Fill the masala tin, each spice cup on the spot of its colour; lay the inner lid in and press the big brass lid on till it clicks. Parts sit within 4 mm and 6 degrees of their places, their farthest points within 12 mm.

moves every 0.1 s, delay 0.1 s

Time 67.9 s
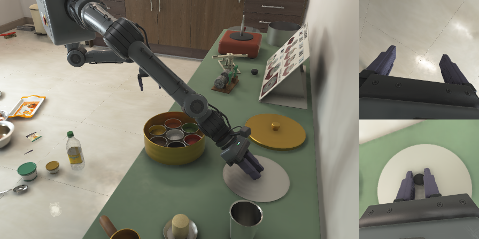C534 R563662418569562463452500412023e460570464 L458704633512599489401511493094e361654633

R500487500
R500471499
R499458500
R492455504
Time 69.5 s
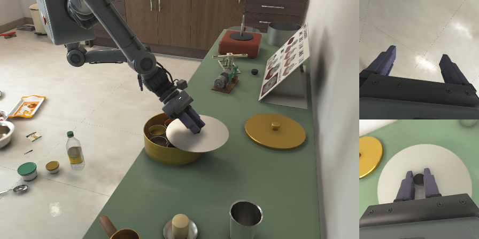C534 R510640450567561458447500415023e431526464 L458704633512599489401511493094e361654633

R464501522
R476504514
R488506507
R495504503
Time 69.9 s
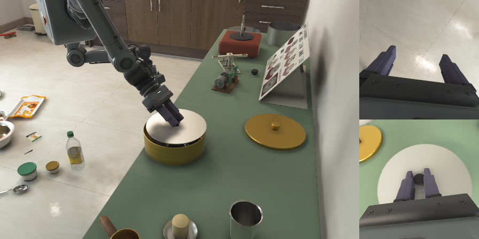C534 R498641457566562457445500416023e429525465 L458704633512599489401511493094e361654633

R499501501
R500500500500501500500
hold
hold
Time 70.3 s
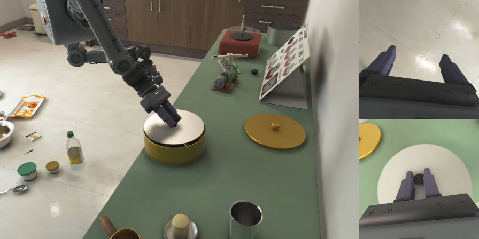C534 R498642458566562457445500417023e430525465 L458704633512599489401511493094e361654633

R501501500
R502504499
R501508499
R500511500
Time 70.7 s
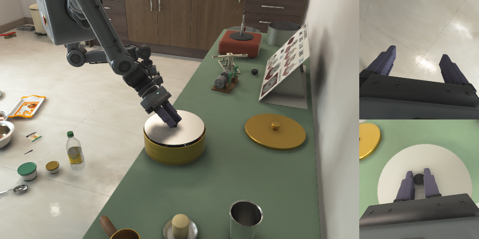C534 R498644457566562457445500417023e431527464 L458704633512599489401511493094e361654633

R500513500
R500513500
R500510500
R500507500
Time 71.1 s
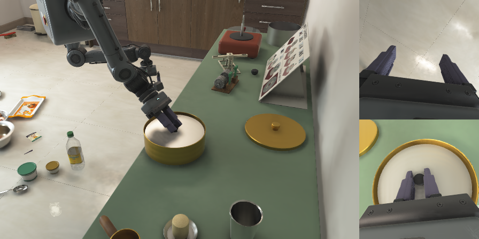C534 R498649458566562457445500417023e435532462 L458704633512599489401511493094e361654633

R500504500
R500503500
hold
hold
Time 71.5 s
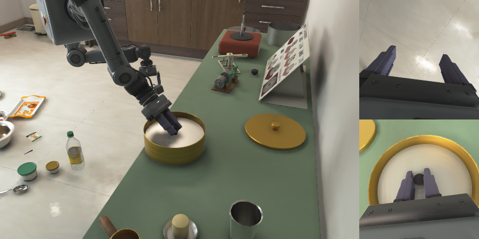C534 R498651458566561457445500417023e436533462 L458704633512599489401511493094e361654633

R500500500500500500526
hold
hold
hold
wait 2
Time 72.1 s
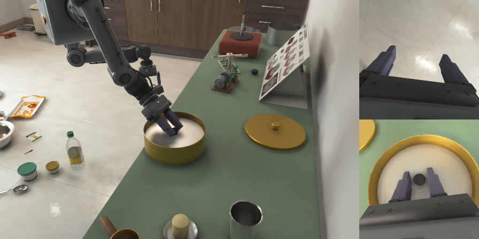C534 R498651458566561457445500417049e436533462 L458704633512599489401511493094e361654633

hold
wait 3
R500493500
R500484500
R502477500
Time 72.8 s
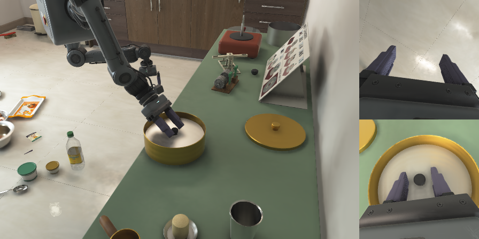C534 R498648458566561457445500417049e434530463 L458704633512599489401511493094e361654633

R506475501500499500500
R518483505
R531494508499499499500e505507497
R544499511499498499500e513519492
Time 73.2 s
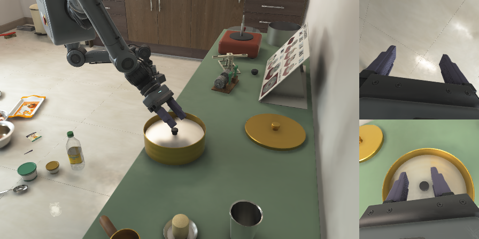C534 R506640459567561457446500416049e431527464 L458704633512599489401511493094e361654633

R550500512499498499500e518523491
R552500513499498499500e521527492
R552501513500498498500
R552501513500498499500
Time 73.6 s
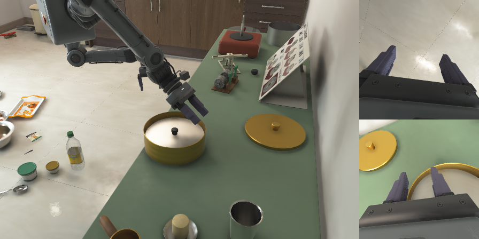C534 R526640464569559459448500414049e440538461 L458704633512599489401511493094e361654633

R552500514499498499500
R553500514499498498500
R552501513499497498500
R551501513
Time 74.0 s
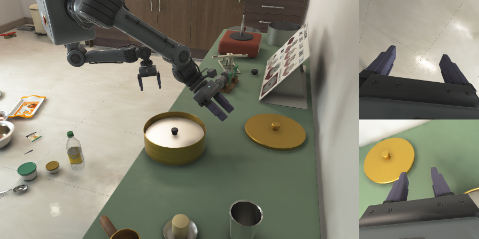C534 R549640470572557460451500413049e451553461 L458704633512599489401511493094e361654633

R551500513499498499500
R552501513499497498500
R552505513
R548515513499498499500
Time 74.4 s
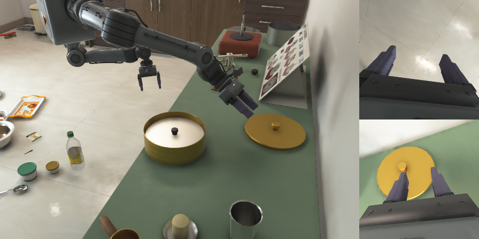C534 R575642476574556462454500411049e463570466 L458704633512599489401511493094e361654633

R541524511499498499500
R527522508499498498500
R514515504
R505507500
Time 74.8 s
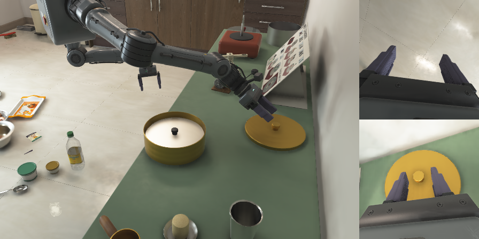C534 R588650480575555463456500410049e470584473 L458704633512599489401511493094e361654633

R501502499
hold
hold
R505506498
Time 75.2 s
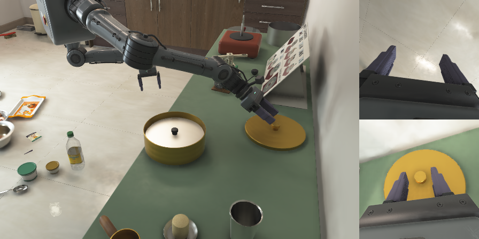C534 R588651480576554463456500410049e470584473 L458704633512599489401511493094e361653633

R509512495
R509517496
R506517497500500500460
R503513499500500500460
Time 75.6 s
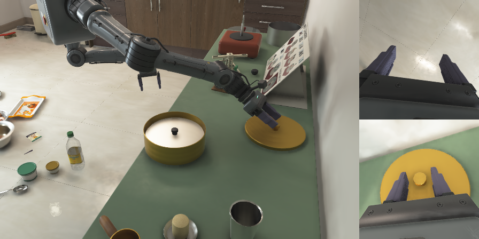C534 R592657478576554463457500410049e472589476 L458704633512599489401511493094e361654633

R501508499500500500460
R501503499500500500460
R501500499500500500469
hold
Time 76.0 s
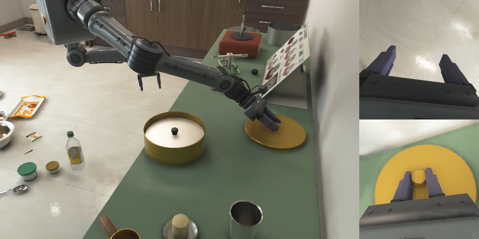C534 R592659478576554464457500410030e472590477 L458704633512599489401511493094e361653633

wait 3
R501496499
R501489499
R501472499
R499457499
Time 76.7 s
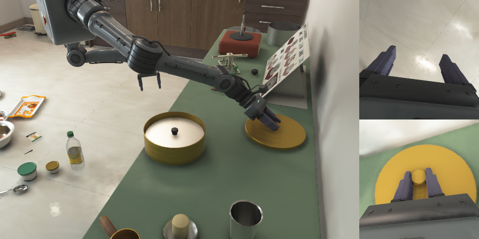C534 R592657478575555464457500410030e472588476 L458704633512599489401511493094e361654633

R493453498500501499500
R485459496500502500500
R470473493500504500500
R458487490500506499500
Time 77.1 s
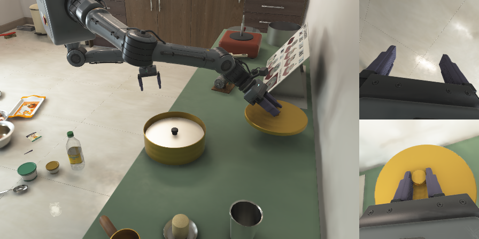C534 R587639477574555462454500411030e467576469 L458704633512599489401511493094e361653633

R451496488500507500500
R448498488500507500500
R448499488500507500500e479469489
R448499487500507500500e480474490
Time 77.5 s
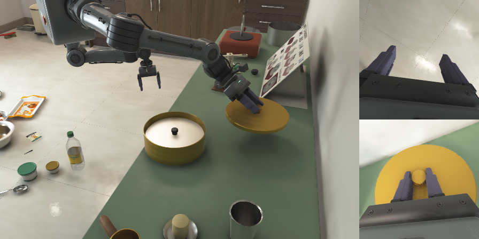C534 R562637472570555454445500417030e458562463 L458704633512599489401511493094e361654633

R448499487499507500500
R448499488499507500500
R448500488500508500500
R448499487500508500500
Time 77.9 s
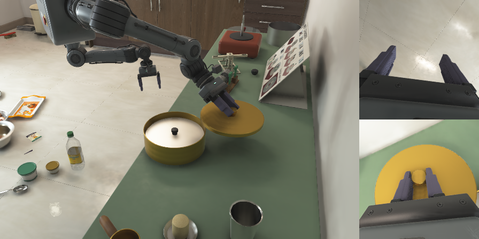C534 R539637467564555446436500423030e449552460 L458704633512599489401511493094e361654633

R448499487500507500500
R447499488500507500500
R447499488499507500500
R448499488499507500500
